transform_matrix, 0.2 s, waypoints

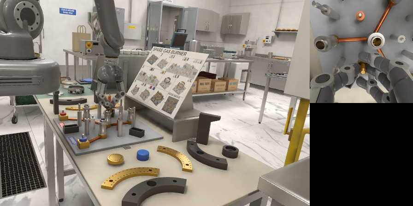R 420 259 102, -1 0 -100, -100 4 1, 8, tips 0 -13 174, 30 2 172, 0 18 178, -30 0 172. Base. Camera 66 -740 405, 49 83 -27, 87 -49 8
matrix: -0.039 -0.999 -0.006 0.420 -0.999 0.039 -0.004 0.259 0.004 0.006 -1.000 0.102; gripper: 0.008; thumb: 0.000 -0.013 0.174; index: 0.030 0.002 0.172; middle: 0.000 0.018 0.178; ring: -0.030 0.000 0.172
base: 0.000 0.000 0.000

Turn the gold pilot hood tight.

matrix: -0.511 -0.859 0.001 0.418 -0.859 0.511 -0.002 0.258 0.001 -0.002 -1.000 0.103; gripper: 0.000; thumb: 0.000 0.005 0.165; index: 0.030 0.003 0.173; middle: 0.000 -0.001 0.171; ring: -0.030 0.001 0.173
